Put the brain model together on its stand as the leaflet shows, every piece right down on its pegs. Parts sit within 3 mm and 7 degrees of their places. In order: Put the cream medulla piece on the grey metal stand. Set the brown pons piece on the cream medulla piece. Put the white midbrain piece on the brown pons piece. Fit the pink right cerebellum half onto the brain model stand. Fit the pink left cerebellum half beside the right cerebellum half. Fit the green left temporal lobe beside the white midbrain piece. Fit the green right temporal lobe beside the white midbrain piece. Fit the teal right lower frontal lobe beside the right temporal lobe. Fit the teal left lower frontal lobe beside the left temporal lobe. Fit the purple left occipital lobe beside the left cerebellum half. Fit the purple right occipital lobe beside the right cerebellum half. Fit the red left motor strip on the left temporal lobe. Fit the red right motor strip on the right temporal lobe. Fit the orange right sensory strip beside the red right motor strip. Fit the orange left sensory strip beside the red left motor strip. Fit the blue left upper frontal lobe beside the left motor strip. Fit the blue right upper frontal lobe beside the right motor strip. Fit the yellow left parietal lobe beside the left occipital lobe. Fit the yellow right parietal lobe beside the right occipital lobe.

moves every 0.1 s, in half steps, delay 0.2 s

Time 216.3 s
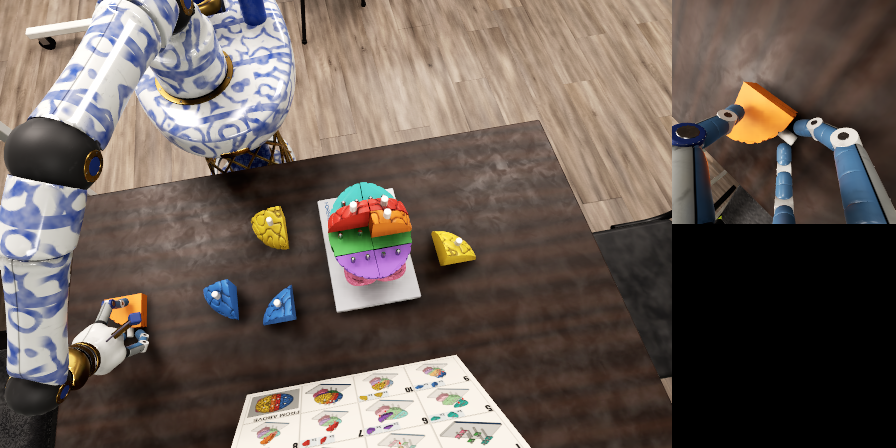C567 R384703279493591542516542411050t500442647i518511646m482510647e411600317

Ri493496501m506496500
hold
Ri494496500
hold
Ri497498499m503499499
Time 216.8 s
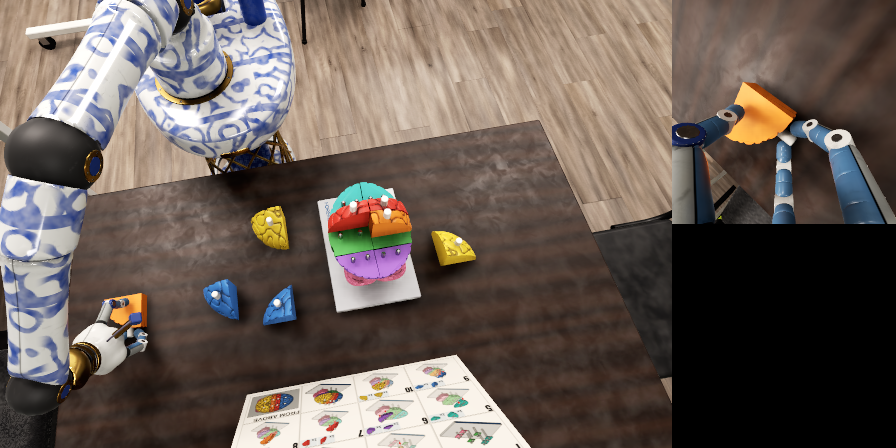C567 R385703279493591542516542411043t500442647i514508648m486508647e411600317

Ri496498498m504499498
Ri494498497m506498497
Ri494498496m507498496
Ri493498496m507499496
Ri493499496m508499496
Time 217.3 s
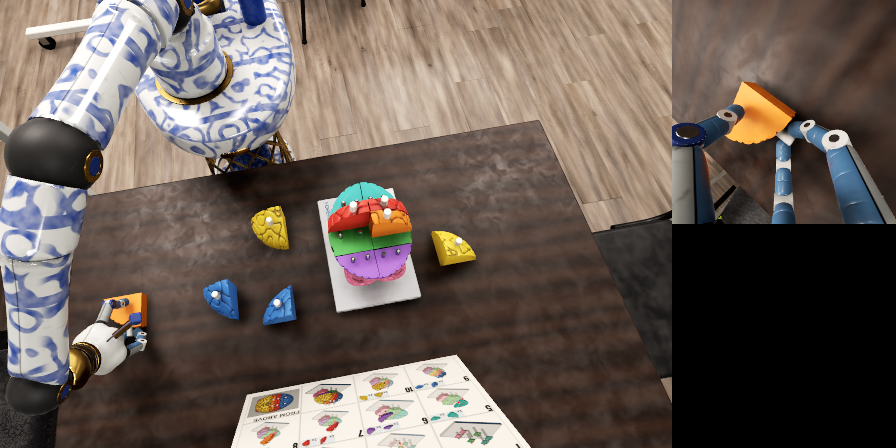C567 R385703279493591542516542411041t500442647i513506647m487506647e411600317

hold
hold
R499486503
R498472508
R497458517
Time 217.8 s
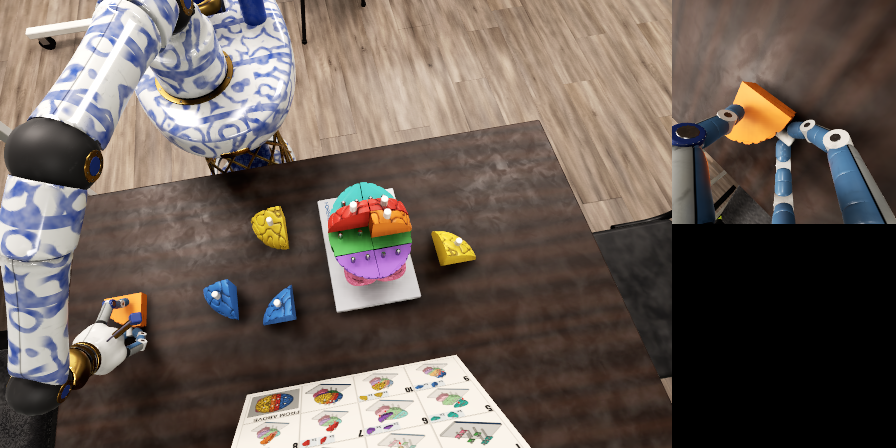C567 R385703279493591542516542411040t500442647i512506646m488506646e411600317

R495450522
R494450530
R492454539
R491460544497500499500
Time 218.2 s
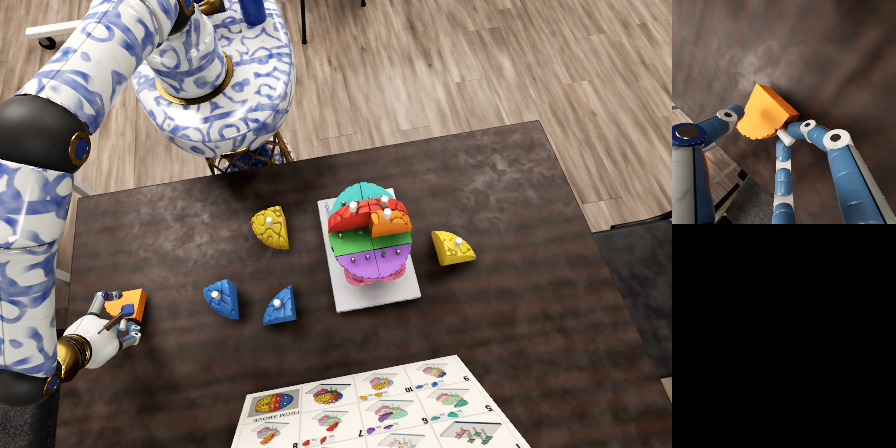C567 R384695282493591541516542411041t500442647i512506646m488506646e412591319

R491466549492500498500
R490474550478500495500
R490482550464500493500
R490488547457500493500
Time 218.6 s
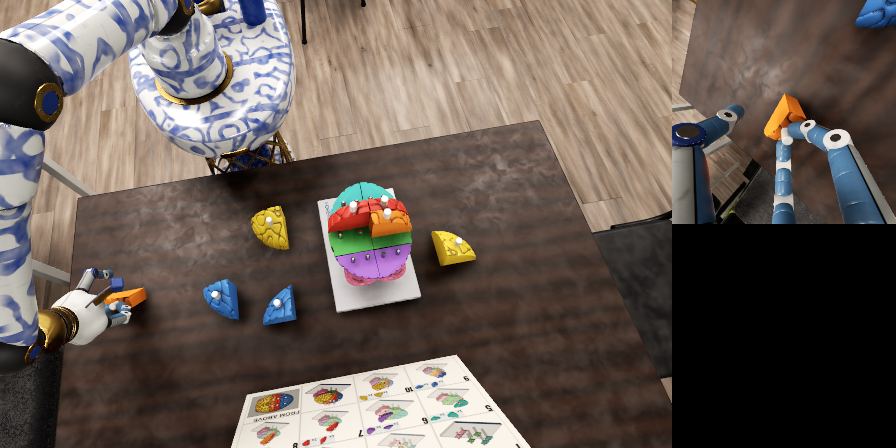C567 R382687292493593536517537408041t500442647i512506646m488506646e411571326

R493490540458500491500
R495494529468500492500
R495498518480500494500
R497502507489500498500
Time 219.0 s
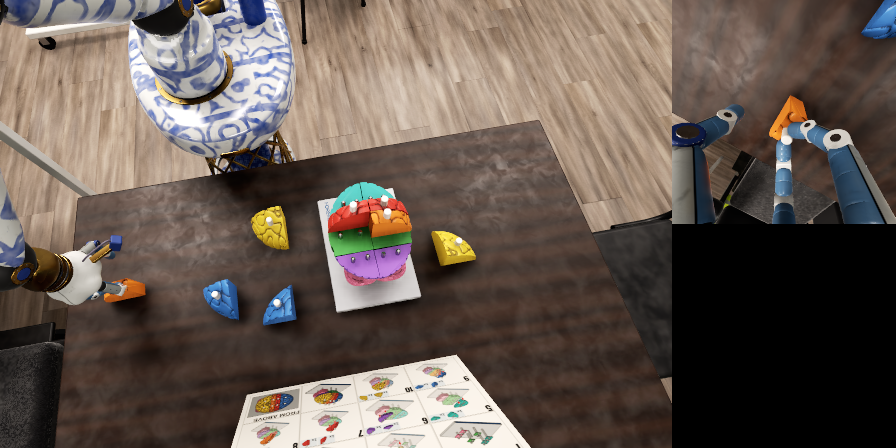C567 R381685300498600510518510402041t500442647i512506646m488506646e406557337

R499504503
hold
hold
hold
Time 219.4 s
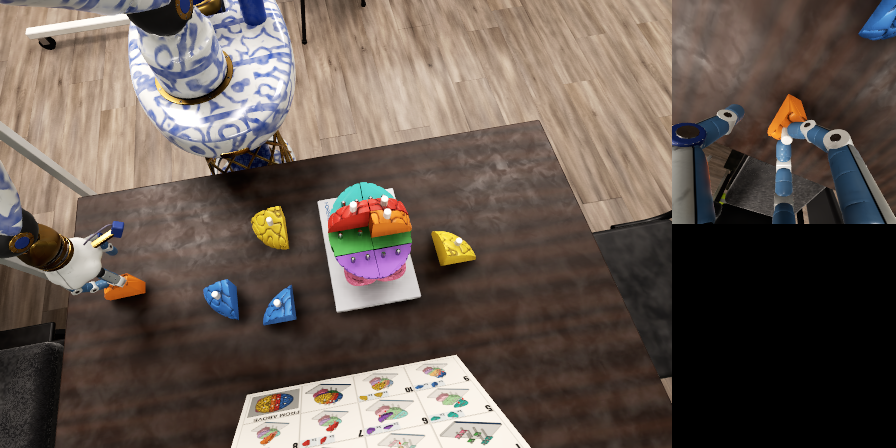C567 R380685302500600500518500402041t500442647i512506646m488506646e402554341

Rt500523500i508505499m492505499
Rt500526500
Rt500525500i509505499m491505499
Rt500515499i510506499m489506500
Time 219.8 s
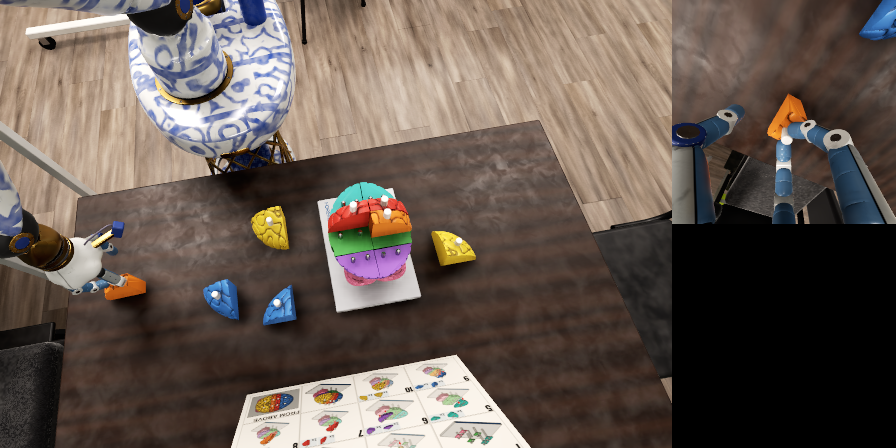C567 R380685302500600500518500402039t500446647i513507645m488507646e402554341

Ri506504501m494503501
Ri503502502m497502502
Ri500500503
Ri498499501
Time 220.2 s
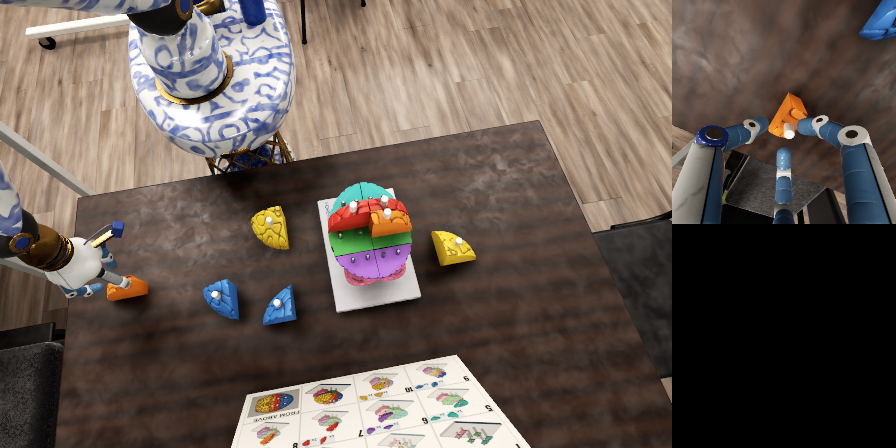C567 R380685302500600500518500402039t500472647i524513644m477513645e402554341

Rm501499500
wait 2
R505498497501496502500
R508496494501490502500
R508498494500470500500
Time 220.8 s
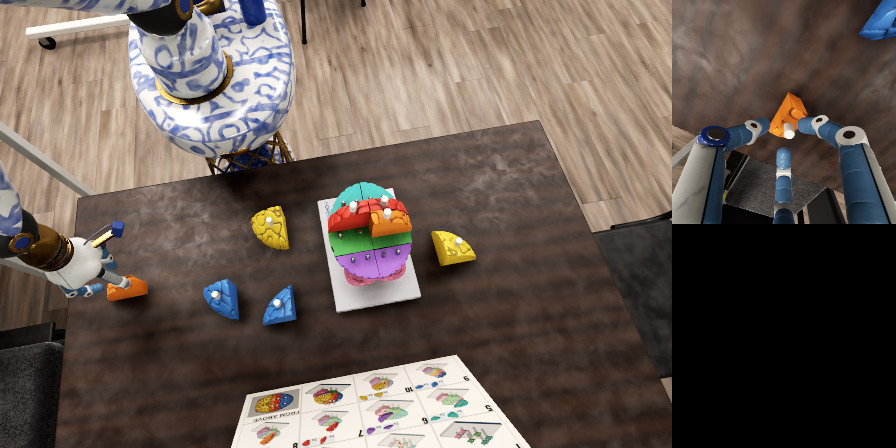C567 R380685302500600500518500402037t500473647i523513646m477513646e402554341

R503500498500448500500
R500500500500434500500
R500498500500430500500
R498498501500430500500
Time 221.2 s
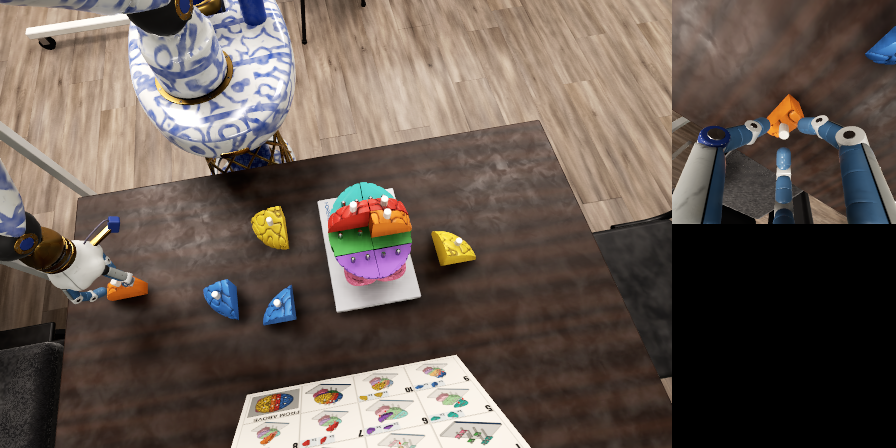C567 R382685301499600500544500410037t500473647i523513646m477513646e401554341

R498500501500432500500
R500500500500434500500
R500500500501440502500
R500506500501460502500
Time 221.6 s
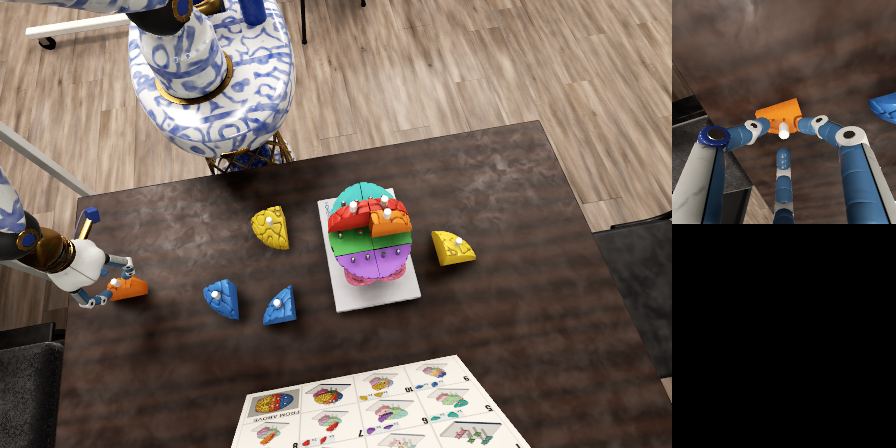C567 R382685301500600500583500444037t500473647i523513646m477513646e396554343

R500512500500482500500
R500510500
hold
R501500502500500500500
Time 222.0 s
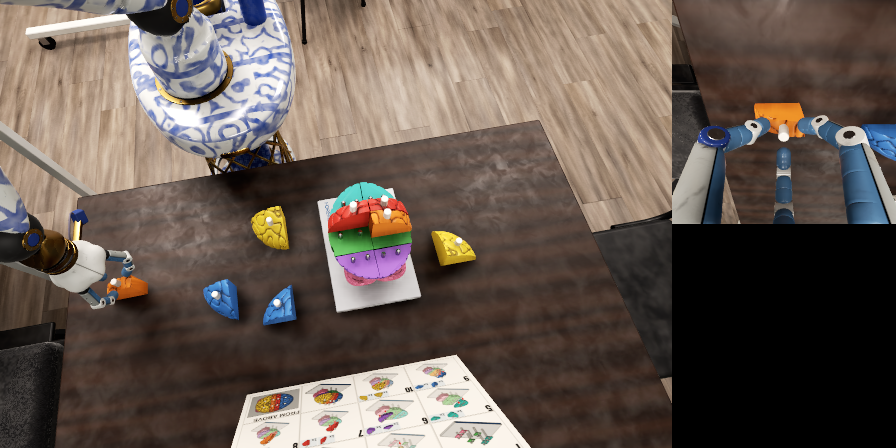C567 R381687301499600500594501467037t500473647i523513646m477513646e394555343

hold
Rt500503500i498499500m502499500
Rt500505500i496498500m504498500
Rt500505500
Rt500505500i496498500m504498500
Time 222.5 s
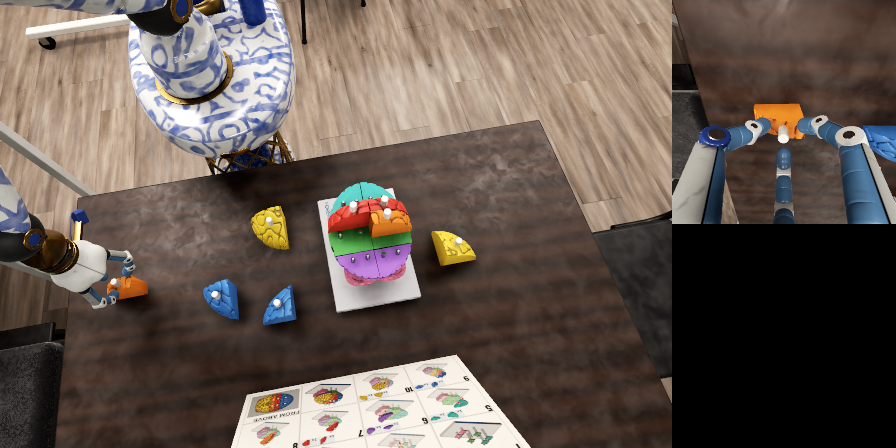C567 R382687301499600500594501467035t500475647i522513646m477513646e394555343

Rt500505500i496498500m504498500
Rt500505500m504498500
Rt500505500i496498500m504498500
Rt500505500i496498500m504498500
